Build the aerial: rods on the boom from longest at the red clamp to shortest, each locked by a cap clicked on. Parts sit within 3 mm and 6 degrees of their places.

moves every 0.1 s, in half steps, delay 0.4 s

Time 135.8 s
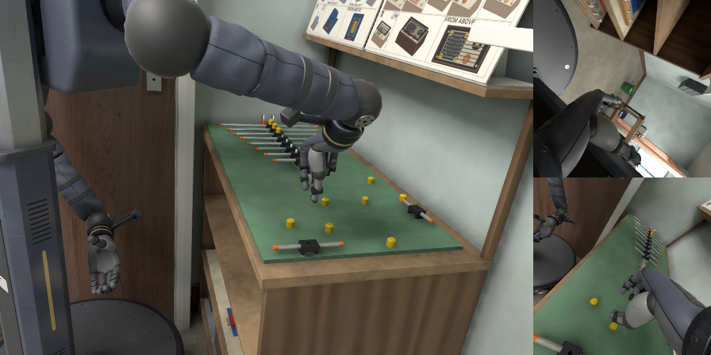C523 R529585428500600501476499597021t515522625i515572626m506544574r490540566l478539560e471514375 L418651459507452413453421540096t515512623i521394624m504394625r487393622l472396602e357590516

R499532467
R500526490
R500514500
hold
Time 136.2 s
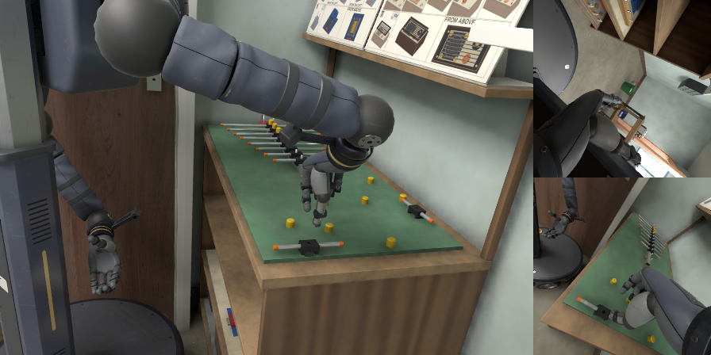C523 R528588413500600501476499597021t515522625i515572626m506544574r490540566l478539560e466515374 L418651459507452413453421540096t515512623i521394624m504394625r487393622l472396602e357590516

hold
R498518499498500499500t500505500i500494500
R500534497
R500534497t500505500i500493500
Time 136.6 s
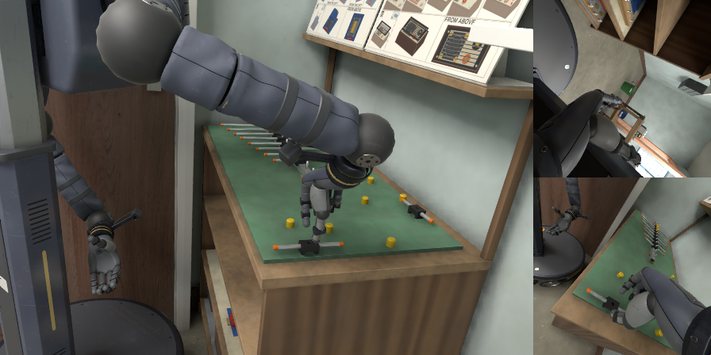C523 R528592412500600500476499597021t515522625i515572626m506544574r490540566l478539560e467516374 L418651459507452413453421540096t515512623i521394624m504394625r487393622l472396602e357590516

R500522500t500505500i500493500
R500510500t499505500i500493500
Rt499505500i500493500
Rt500503499i501494498
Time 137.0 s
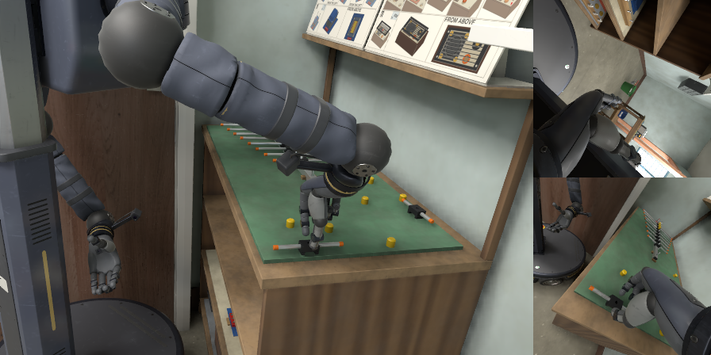C523 R528597411500600500476500597013t515526625i516566626m506544574r490540566l478539560e468518374 L418651459507452413453421540096t515512623i521394624m504394625r487393622l472396602e357590516

R500498500t501509497i502488496m500500498r500500497l500500498
R500486500t502516494i503483493m500500497l501500497
R499466504t502518494m500500497r500500497
R500446520t502519494i503483494m500500497r500500497l501501497
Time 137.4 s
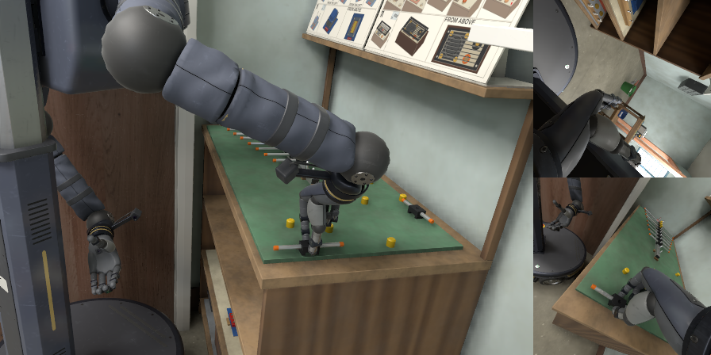C523 R528599411500600500476500597009t515528625i515561626m506544574r490540566l478539560e468519374 L418651459507452413453421540096t515512623i521394624m504394625r487393622l472396602e357590516

R502436538t502518495m500500497r500500497
R504452567t502517495m500500497r500500497l500500498e507490500
R506476588t502518495m500500497r500500497l500500498e522496504
R507492599e540502509
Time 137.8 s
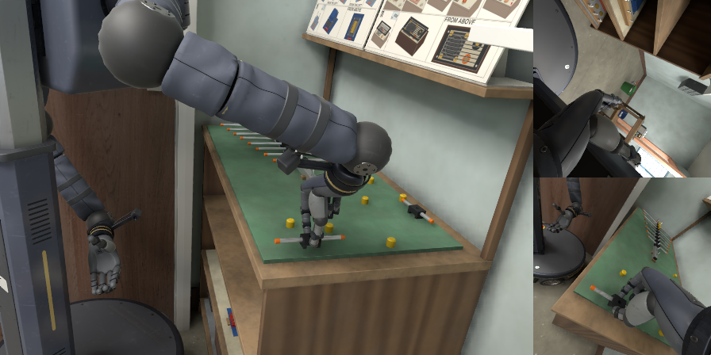C523 R528590414500600500476500597008t515529624i516561626m506544570r490540562l479540556e467516374 L418651459507452413453421540096t515512623i521394624m504394625r487393622l472396602e357590516

R508498602m500500497r500501497l500501498
R508500602
R506500601t502517495m500500497l500501498
R506500601t503517495m500500497r500501499
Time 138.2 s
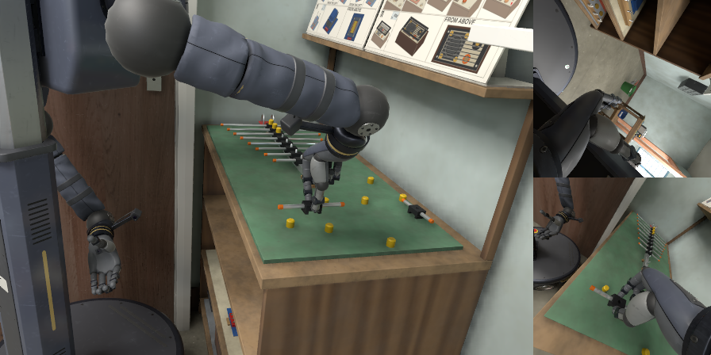C523 R530585430500600499476501597008t515529624i516561626m506544567r490540559l479540553e472514375 L418651459507452413453421540096t515512623i521394624m504394625r487393622l472396602e357590516

R506500601
R506500601
R506498601m500501500r499501499l500501500
R506498601
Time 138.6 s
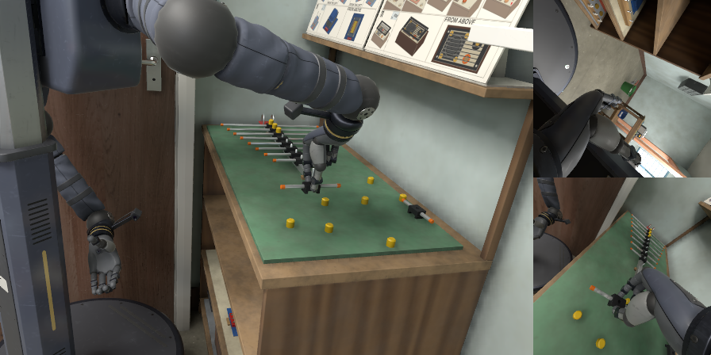C523 R531585452500600499476501597008t515529624i516561626m506544564r490541557l478541551e485514379 L418651459507452413453421540096t515512623i521394624m504394625r487393622l472396602e357590516

R506500601
R506500601500498500500
R507500599
R506506591503500500500
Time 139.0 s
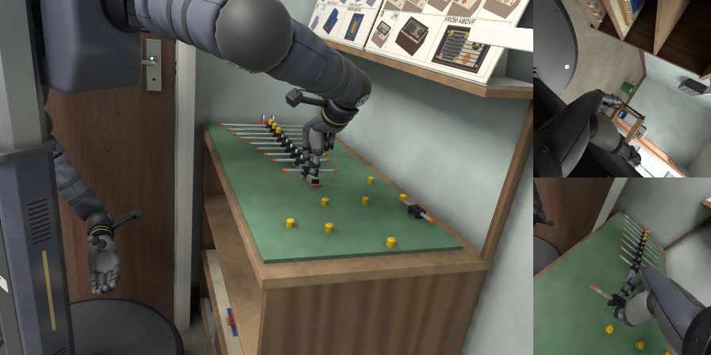C523 R533585477500600500476500597009t516529624i516561626m506545563r490543556l478542551e502512389 L418651459507452413453421540096t515512623i521394624m504394625r487393622l472396602e357590516

R504512577
R502516546
R502518518
R500512503
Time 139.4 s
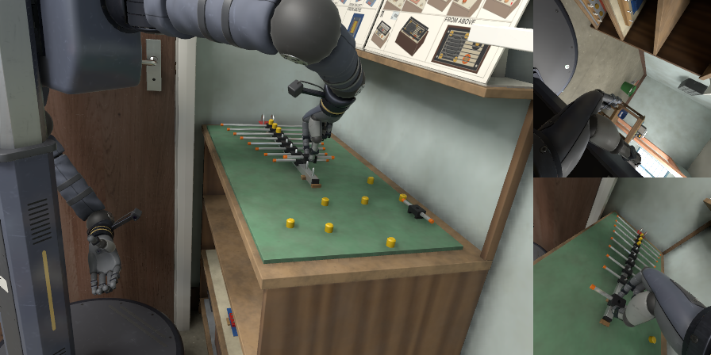C523 R534586496499600500475500597009t516529624i516561626m506545563r490543556l478542551e518510404 L418651459507452413453421540096t515512623i521394624m504394625r487393622l472396602e357590516

hold
hold
hold
R500500500
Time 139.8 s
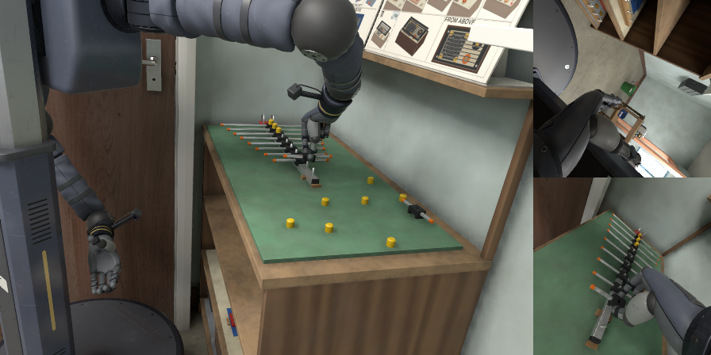C523 R535589502500600500476500597009t516529624i516561626m506545563r490543556l478542551e522510410 L418651459507452413453421540096t515512623i521394624m504394625r487393622l472396602e357590516

R499502502501502498500
R499504502
R500506500
R500508500
R500510500
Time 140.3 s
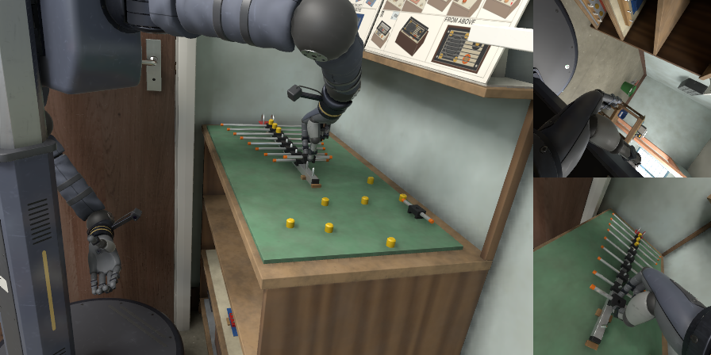C523 R535590502500600501476499597009t516529624i516561626m506545563r490543556l478542551e522510410 L418651459507452413453421540096t515512623i521394624m504394625r487393622l472396602e357590516

R500510500
R500508500
R500508500
R498510499
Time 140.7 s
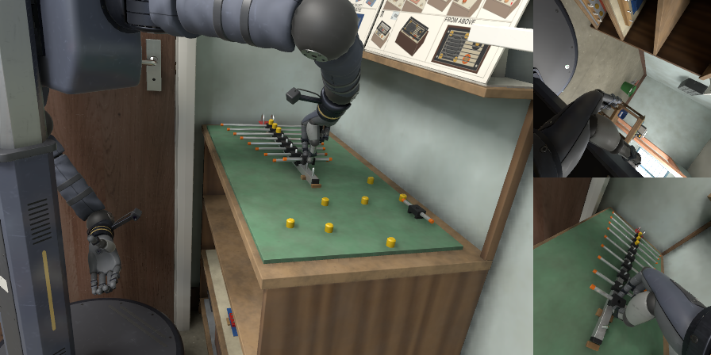C523 R535592502500600501476499597009t516529624i516561626m506545563r490543556l478542551e522510411 L418651459507452413453421540096t515512623i521394624m504394625r487393622l472396602e357590516

R498510499
R499510502
R499510502
R500508500
